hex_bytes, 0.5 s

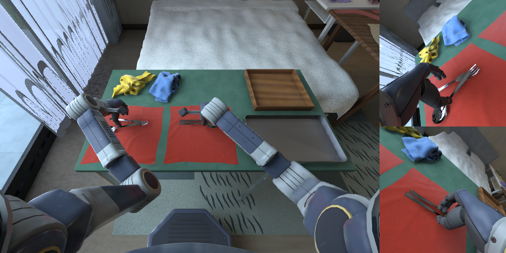R 63 617 445, -1 100 1, 0 -1 100, 13, tips 15 33 124, 23 61 125, 7 61 125, -10 40 66, -22 39 60. L -299 604 449, 0 100 1, -9 1 -100, 55, tips 15 -11 125, 24 -79 126, 7 -83 126, -10 -41 63, -22 -40 57. Base. Head 0 57. Camera 1452, 0 83 56, 100 0 0

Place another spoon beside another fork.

8037F36E8800800800DCA8008008008008008008008008008008008008008008007D47E07DD8038127505018008008007FF7E57F980080080080080D8247FC80181D800800800800800
